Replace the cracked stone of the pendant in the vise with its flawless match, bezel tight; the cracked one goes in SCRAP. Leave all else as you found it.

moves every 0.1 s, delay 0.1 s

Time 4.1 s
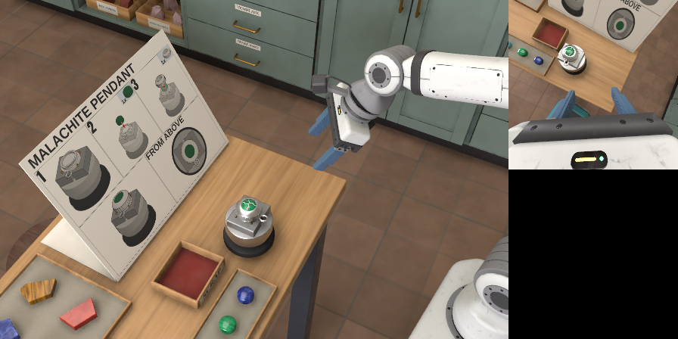C549 R524712441458590509495487599068e621632380

R462512484498503483500
R461513482496500483500
R462514482495497483500
R464515483495494484500
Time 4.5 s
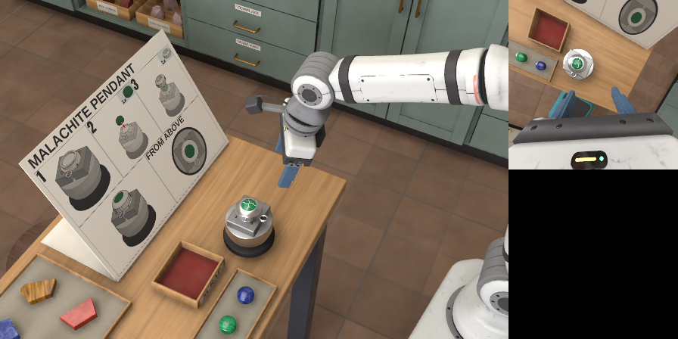C549 R511716435479598508496491600068e604631392

R470513486495493487500
R479510489496493491500
R488505494498495495500
R495502497
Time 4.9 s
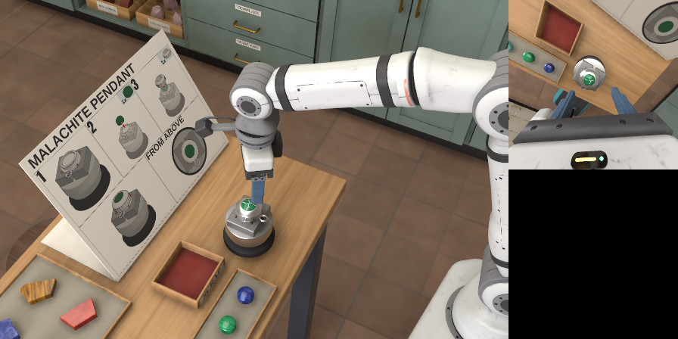C549 R498721429499600501486499599068e584636398

hold
R501500500
hold
hold
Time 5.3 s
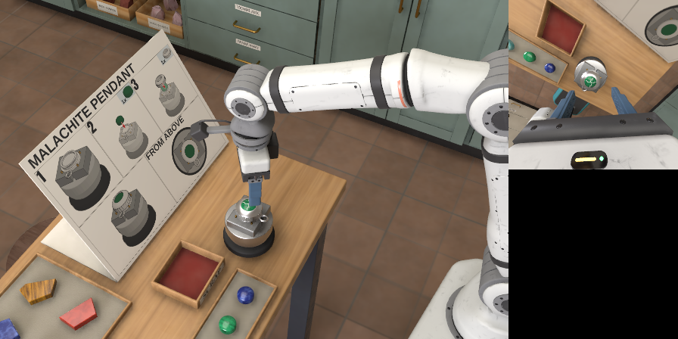C549 R497722428500600500484500599068e582636399

R499501499499504500500
R499502498499509500500
R498503498500511500500
R498503497500512500500
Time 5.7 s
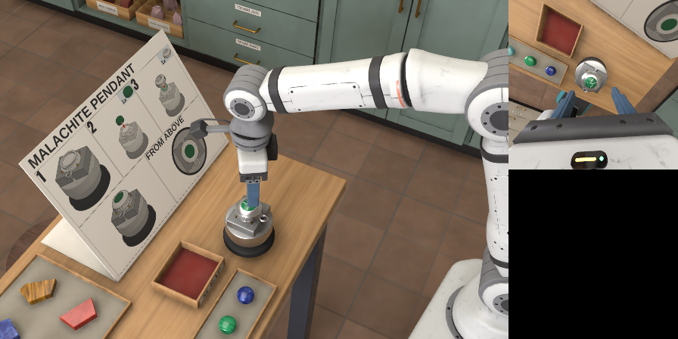C549 R497723428500600500492500600068e581636399

R498505497500512500500
R498508498500511500500
R499513498500508500500
R500517499500505500500
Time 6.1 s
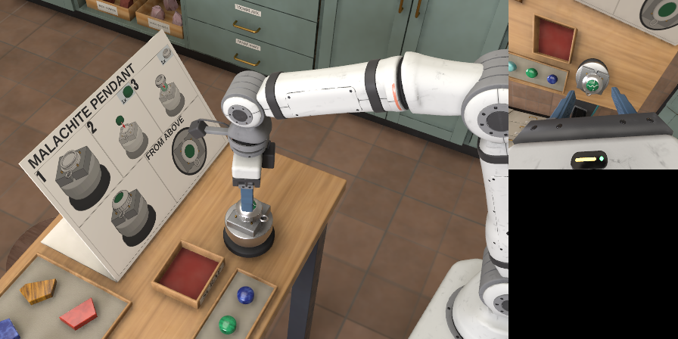C549 R496725426500600500508500600068e580637399

R500520500
R500521500
R500520500
R500518500
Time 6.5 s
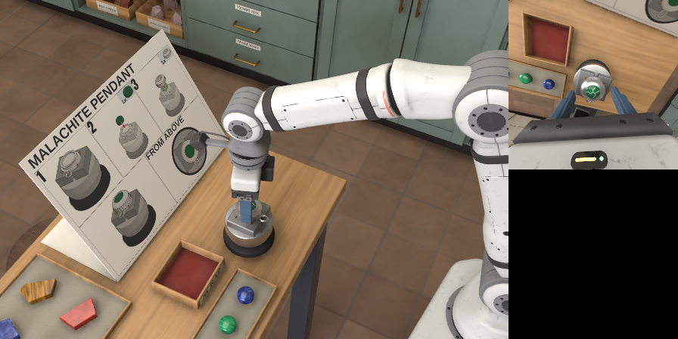C549 R496734426500600500511500599068e577638400

R500511500
hold
hold
hold
R500500500500500500460
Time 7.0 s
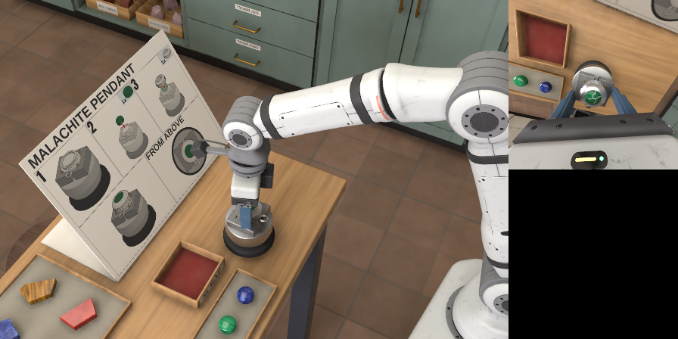C549 R496738426500600500511500599068e576639400

R500500500500500500460
R500500500500500500460
R500500500500500500460
R500500500500500500460
R501499500500500500490
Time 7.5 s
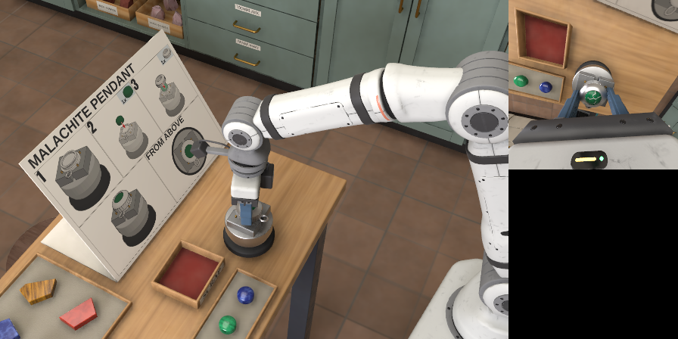C549 R496738426500600500511500599051e576639400

R500499500500491500490
R500500500500475500490
R500499500500459500500
R500499500500449500500
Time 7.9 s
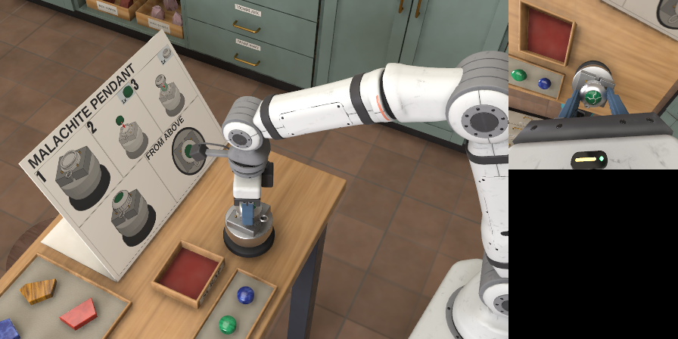C549 R496738426500600500496500600050e576639400

R500499500500445500500
R500499500500444500500
R500499500500443500500
R500499501500443500500
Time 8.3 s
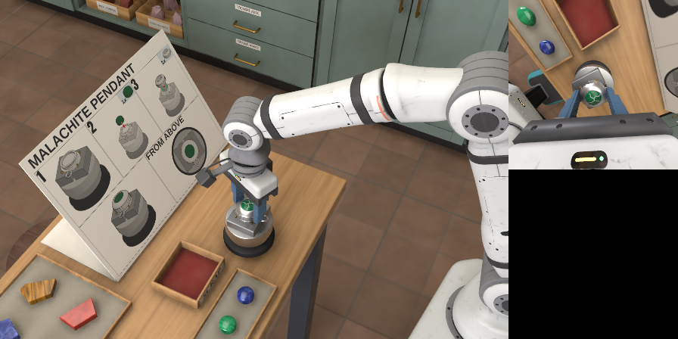C549 R496738426500600500428500570050e576638400

R500499501500444500500
R500499501500444500500
R500499501500444500500
R500499501501443500500
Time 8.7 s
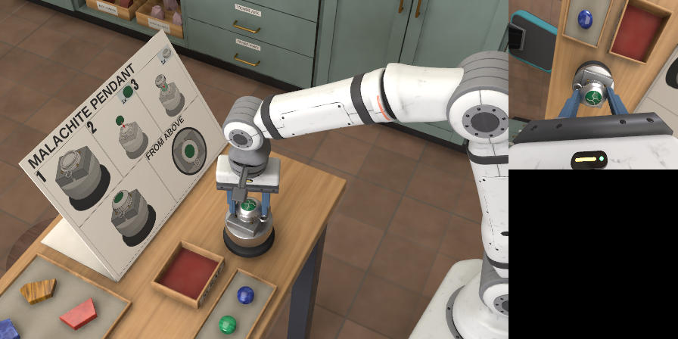C549 R496738426500600500400500496050e576638400

R500499501501443500500
R500499501500444500500
R499499501500444500500
R499499500501444500500
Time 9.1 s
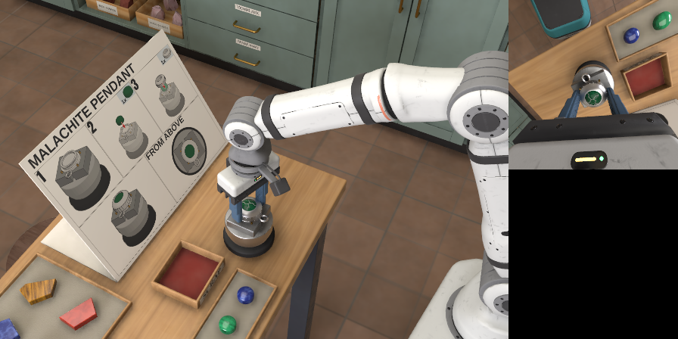C549 R496738426500600500427500432050e576638400

R499499500501443500500
R499499500501443500500
R499499500501444500500
R499499500501444500500
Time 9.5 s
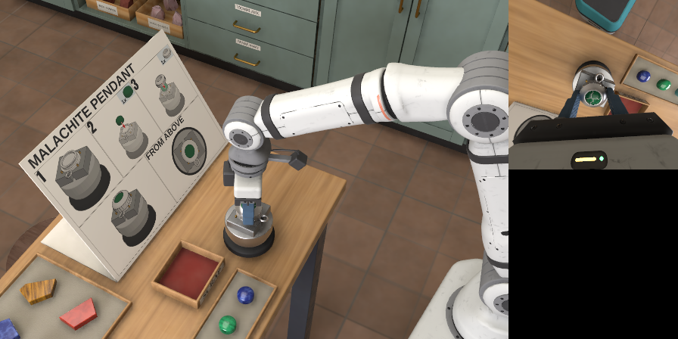C549 R496738426500600500509500400050e576638400

R499499500501443500500
R499499500500443500500
R499499500500444500500
R499499500500444500500
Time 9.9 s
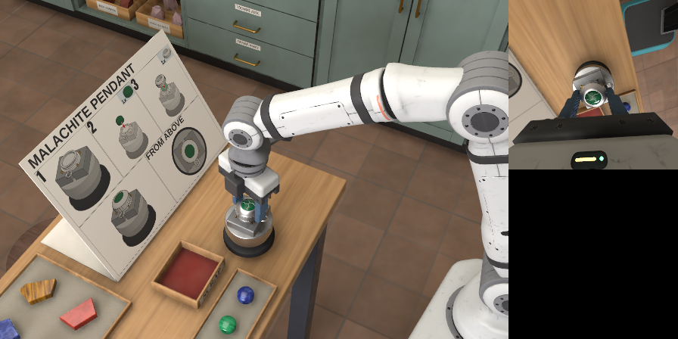C549 R496738426500600500578499437050e576639400

R500499500500444500500
R500499499500443500500
R500499499500443500500
R500499500500444500500
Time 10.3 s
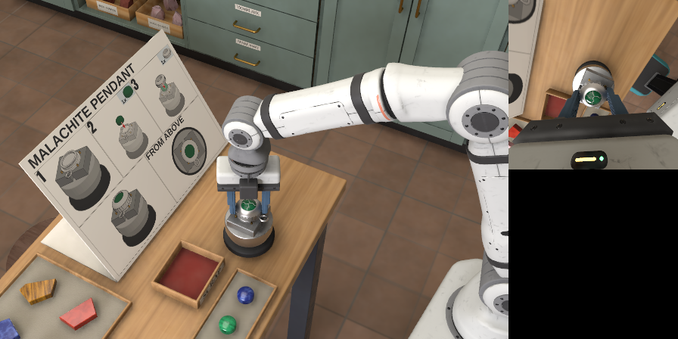C549 R496737426500600500599500513050e576638400

R500499500500447500500
R500499500500452500500
R500499500500465500500
R500499500500483500500
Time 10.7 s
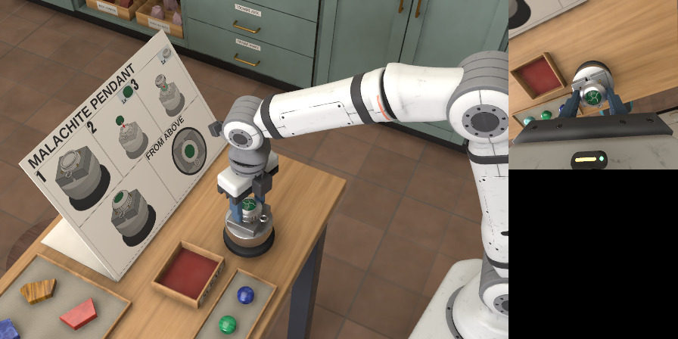C549 R496737426500600500563500577050e576638400

R500499500500495500500
hold
hold
R500499500500500500510
R500499500500500500509
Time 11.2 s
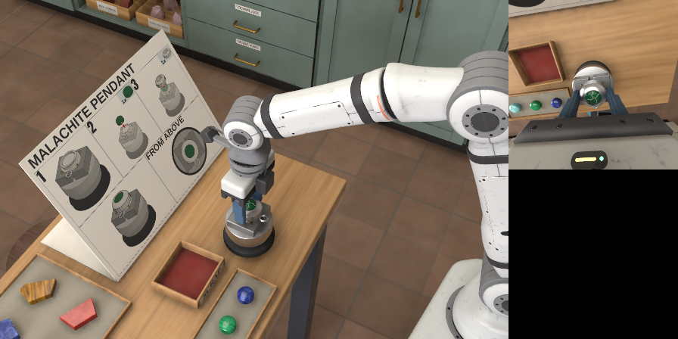C549 R496737426500600500551500586050e576638400

hold
hold
hold
hold
R501500500500509500500
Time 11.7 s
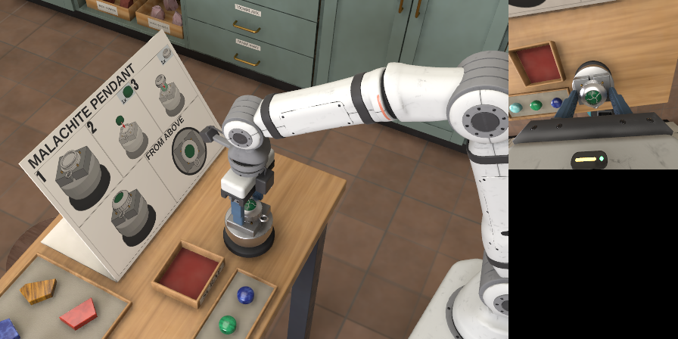C549 R495737426500600500551500586059e576638400

R501500500500524500500
R500500500500538500500
R500500500500548500500
R500500500500552500500
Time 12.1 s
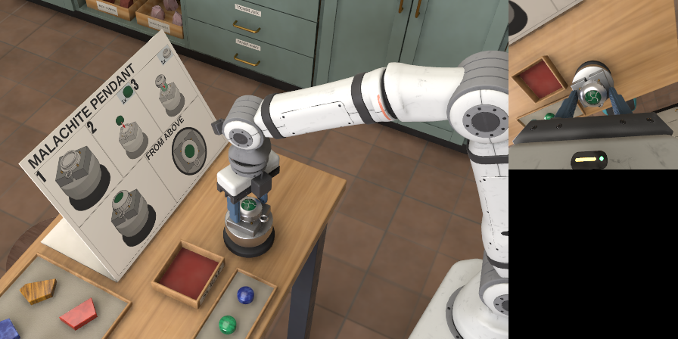C549 R496737426500600500574500567059e576638400

R500500500500554500500
R500500500500554500500
R500500500500554500500
R500499500500553500500
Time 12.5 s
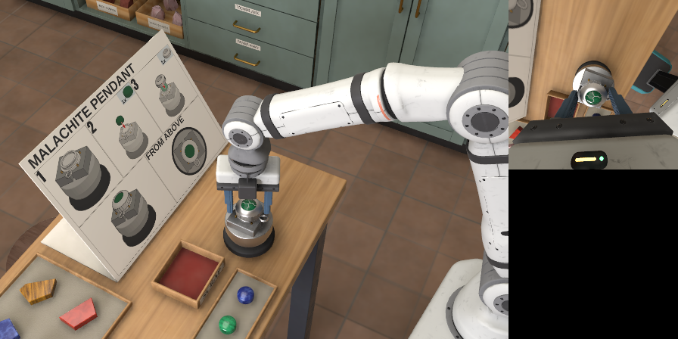C549 R496737426500600500599500488059e576638400

R500499500500553500500
R500500500500554500500
R500500500500554500500
R500500500500554500500
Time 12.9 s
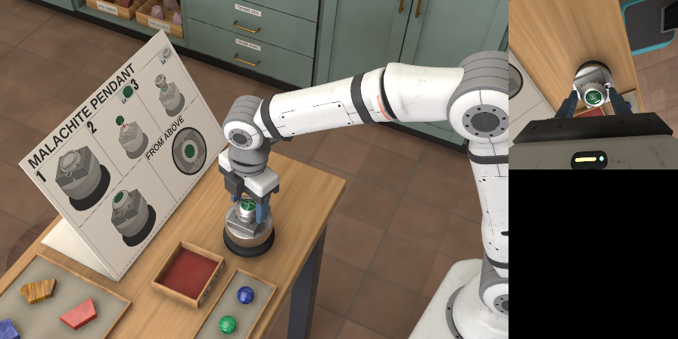C549 R496737426500600500563500422059e576638400

R500500500500553500500
R500500499500553500500
R500500499500554500500
R500499500500554501500
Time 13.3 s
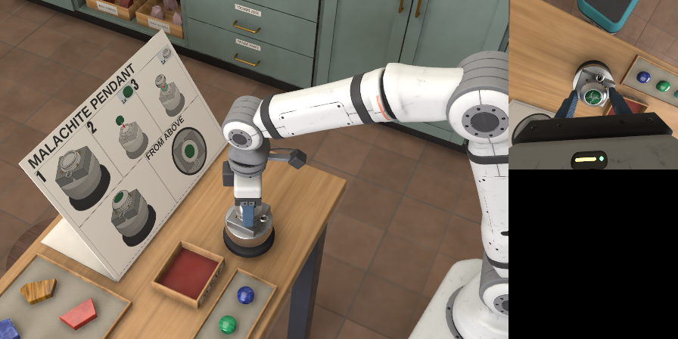C549 R495737426500600500492500400059e576638400

R501499501500554501500
R501500500500554500500
R500500500500553500500
R499500500500553500500
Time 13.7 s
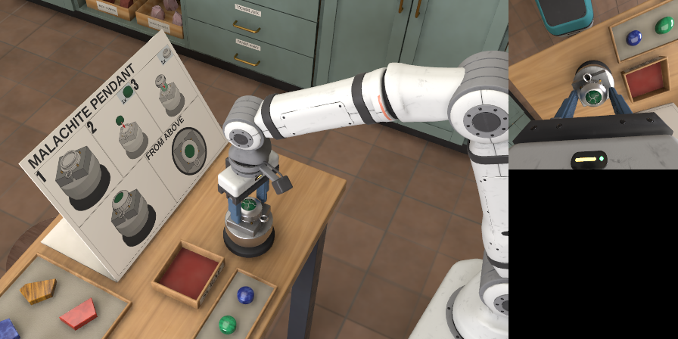C549 R496737426500600500431500428059e576638400

R500500500500554501500
R501500500500551501500
R500500500500546500500
R500499500499533500500
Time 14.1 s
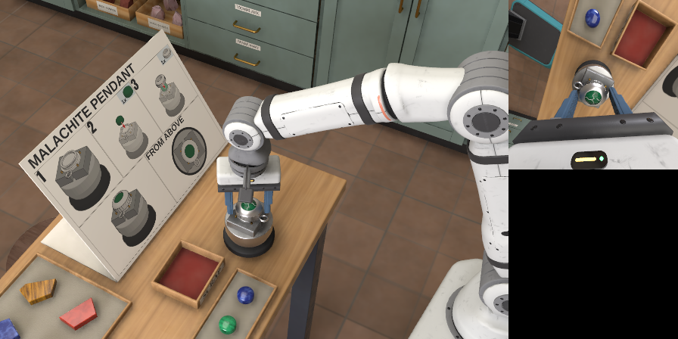C549 R496737426500600500400500503059e576638400

R500500500500516500500
hold
R500500499500500500500
hold
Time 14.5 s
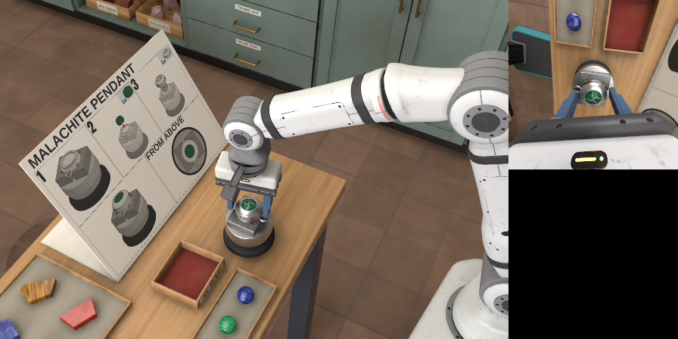C549 R496737426500600500403500525059e576638400

R500500500500500500460
R500499500500500500460
R500499500500500500460
R500500500500500500460
R500500500500500500490
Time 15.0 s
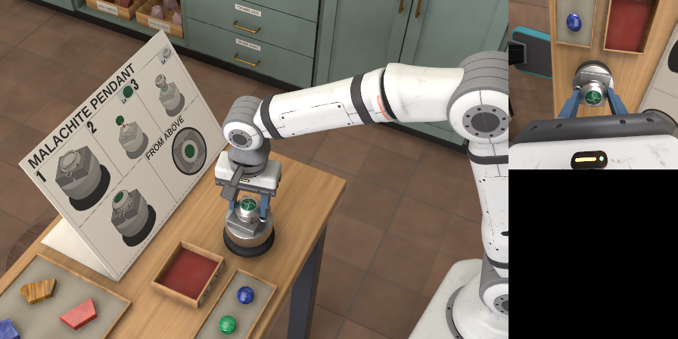C549 R496737426500600500403500525050e576638400

R500500500500500500490
R500500500500491500490
R500500500500476500500
R500500500500462500500
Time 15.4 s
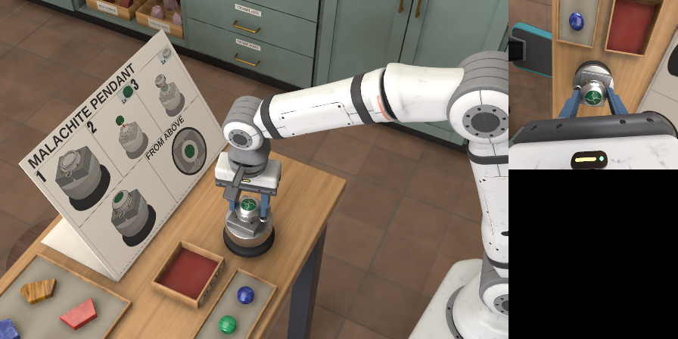C549 R496737426500600500402500521049e576638400

R500500500500452500500
R500500500500448500500
R500500500500447500500
R500500500500446500500
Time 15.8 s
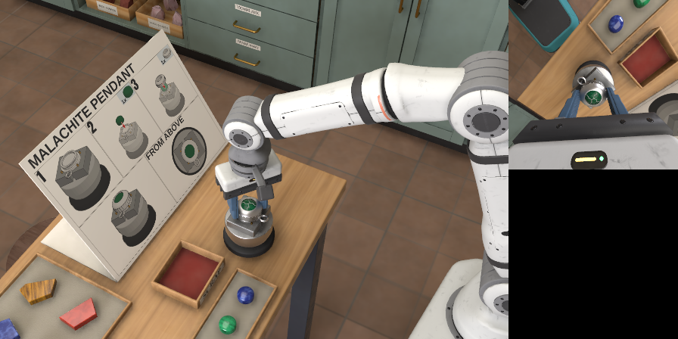C549 R496737426500600500413500450049e576638400

R500500500500446500500
R500500500500446500500
R500500500500446500500
R500500500500446500500
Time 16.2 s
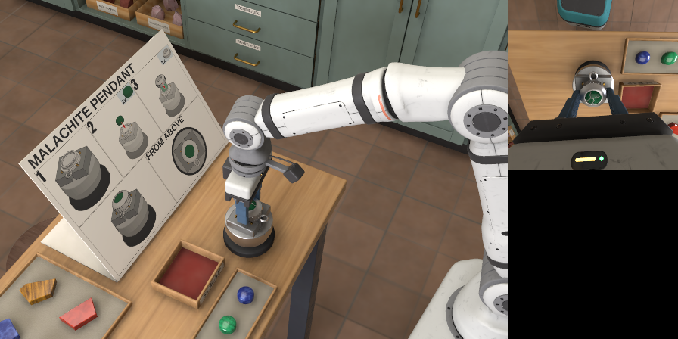C549 R496737426500600500473500404049e576638400

R500500500501447500500
R500500500501447500500
R500500500501446499500
R500500500501446500500
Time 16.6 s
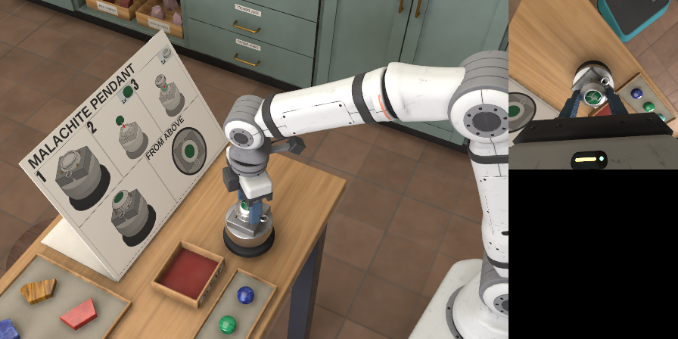C549 R496737426500600500547500412049e576638400

R500500500500446500500
R500500500500446500500
R500500500500446500500
R500500500500446500500
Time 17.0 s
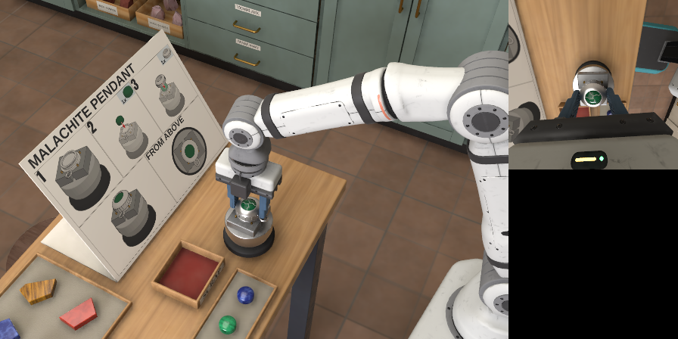C549 R496737426500600500595500470049e576638400

R500500500501446500500
R500500500501446500500
R500499500500447500500
R500499500500450500500
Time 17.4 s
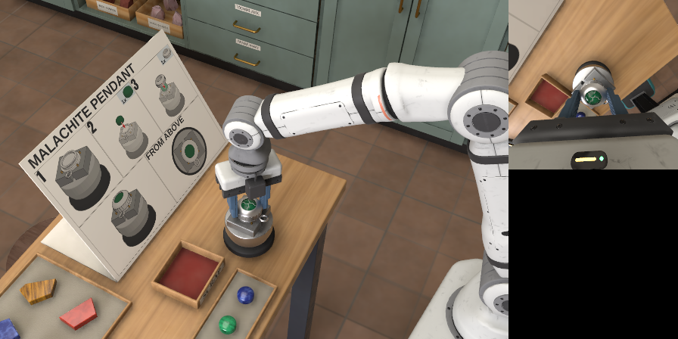C549 R496737426500600500589500545049e576638400

R500500500500454500500
R500500500500466500500
R500500500500483500500
hold
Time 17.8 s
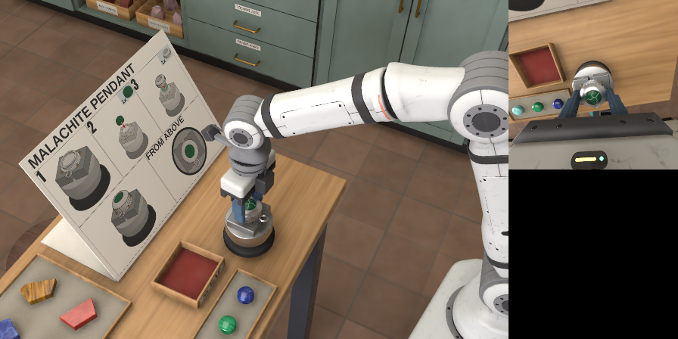C549 R496737426500600500554500584049e576638400

hold
R500500500500501500510
hold
hold
hold
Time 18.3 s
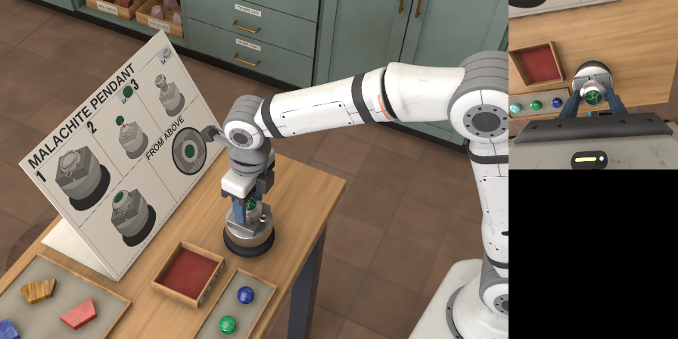C549 R496737426500600500551500586049e576638400

R501499500500502500500
R501499500500516500500
R500500500500532500500
R500500500500544500500
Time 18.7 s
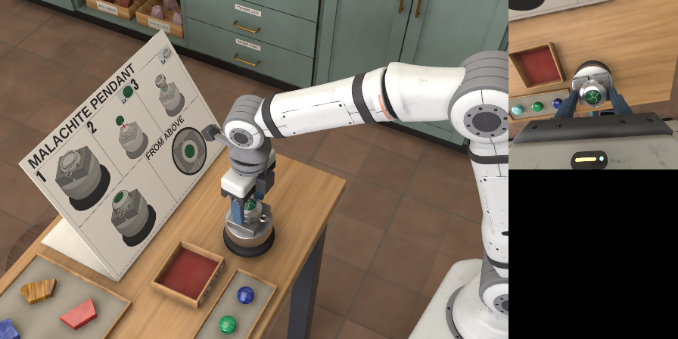C549 R496737426500600500558500581059e576638400

R500500500500550500500
R500500500500553500500
R500500500500553500500
R500500500500553500500
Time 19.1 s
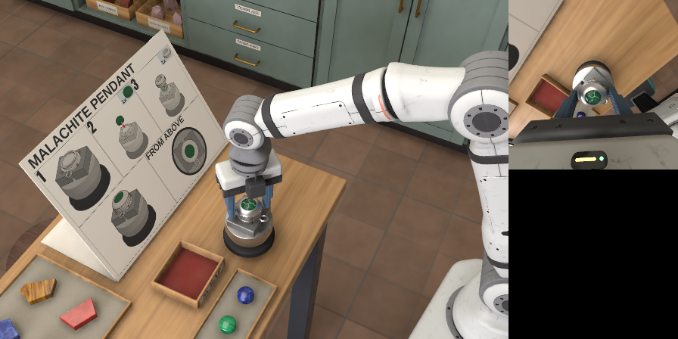C549 R496737426500600500593500536059e576638400

R500499500500554500500
R500499500500554500500
R500500500500554500500
R500500499500554500500
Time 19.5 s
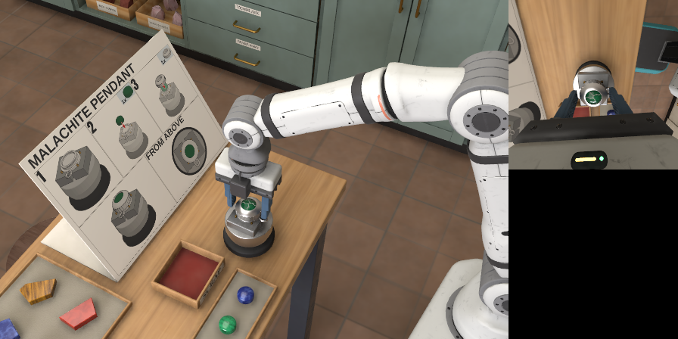C549 R496737426500600500588500452059e576638400

R500500499500554500500
R500500500500553501500
R500500501500553501500
R501500500500554500500
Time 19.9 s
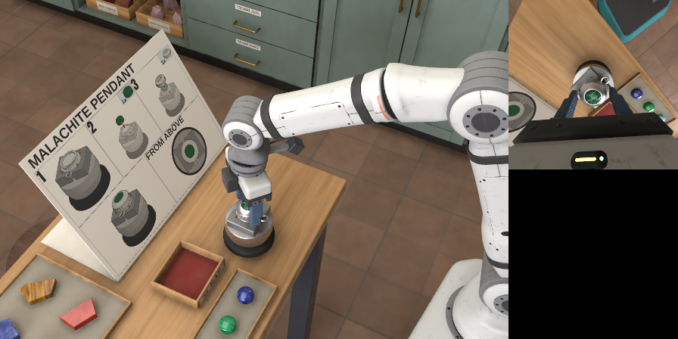C549 R495737426500600500529500404059e576638400

R500500500499554500500
R500500500500554500500
R500499500500553500500
R500499499500553500500
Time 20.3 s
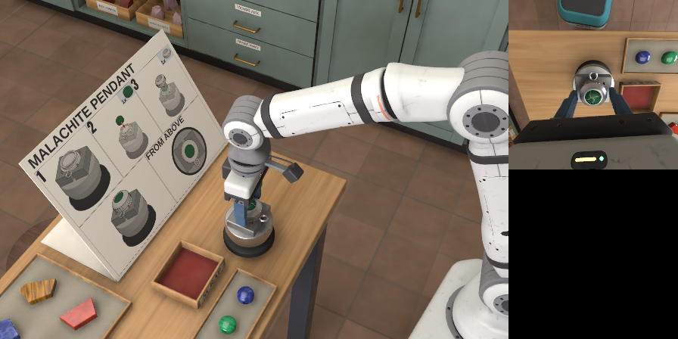C549 R496737426500600500454500411059e576638400

R500500500500554501500
R500500500500554501500
R501500500500553501500
R500500500500548500500
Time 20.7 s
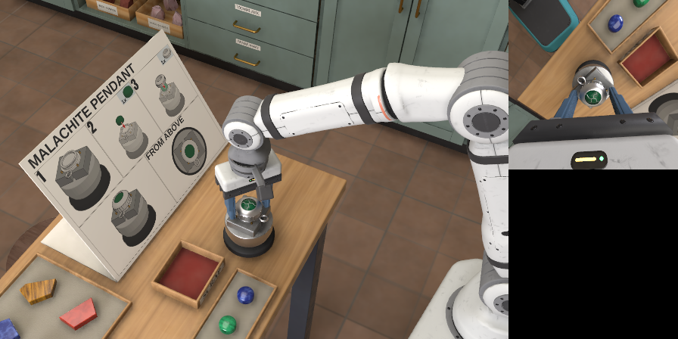C549 R496737426500600500409500459059e576638400

R500500500500541500500
R500500500500525500500
hold
hold
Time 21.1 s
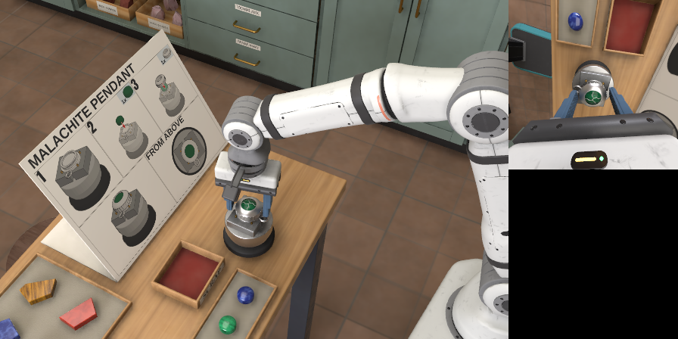C549 R495737426500600500402500522059e576638400

hold
R500500500500500500460
R500499500500500500460
R500499500500500500460
hold
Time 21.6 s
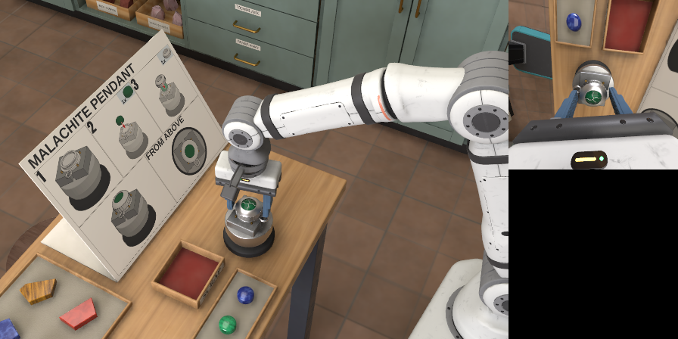C549 R496737426500600500403500525054e576638400

R500500500500500500460
R500500500500500500490
R500500500500491500490
R500500500500476500490
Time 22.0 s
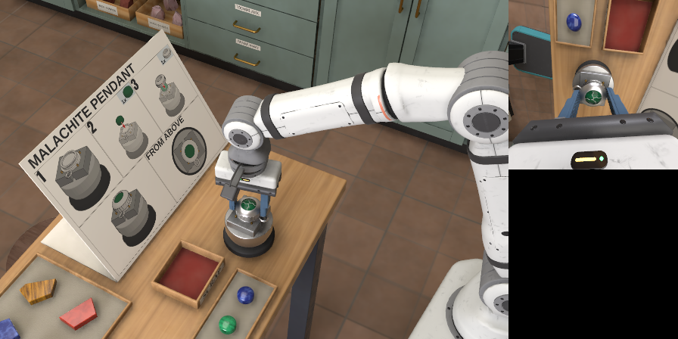C549 R496737426500600500403500525049e576638400

R500500500500462500500
R500500500500452500500
R500500500500448500500
R500500500500446500500
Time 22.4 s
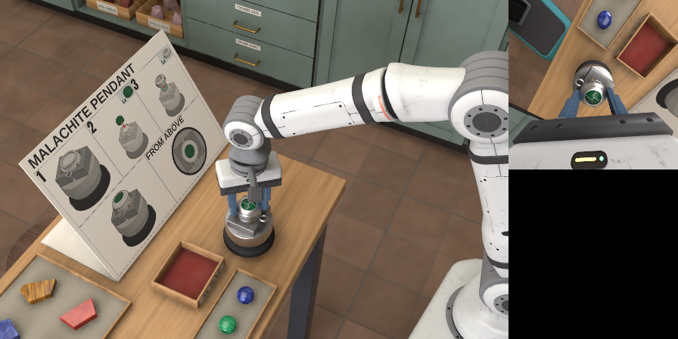C549 R496737426500600500405500468049e576638400

R500500500500446499500
R500500500500446499500
R500500500500447500500
R500500500500447500500
